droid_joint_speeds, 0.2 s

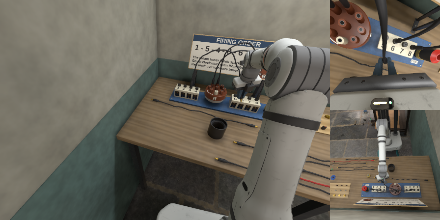R joints 7 29 85 -7 52 -20, 688 -99 131, 22 -12 -97, 26 -95 18, 13. Torso joints 362. Base. Camera 5 167 599, 72 15 -68, 21 -98 0

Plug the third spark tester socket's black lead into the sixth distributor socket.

[-0.13, -0.02, -0.06, 0.13, -0.37, 0.49, 1.00, 0.000, 0.000, 0.000, 0.00]
